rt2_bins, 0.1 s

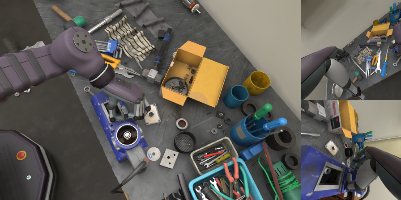R 699 -208 103, -23 -53 -82, 92 -38 -2, 8, tips 15 24 122, 16 60 123, 7 35 79, -9 32 70, -22 31 63. L 611 174 333, 0 0 -100, -100 0 0, 114, tips 15 24 137, 21 -109 141, 4 -109 140, -13 -110 136, -28 -111 118. Camera 622 -391 690, 26 33 -91, 87 -49 7

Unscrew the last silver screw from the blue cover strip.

0 127 129 128 128 128 109 240 128 128 128 128 128 128 128 128 128 128 128 128 128 128 128 128 128 128 128 128 128 0 128 128 128 128 128 128 128 128 128 128 128 128 128 128 128
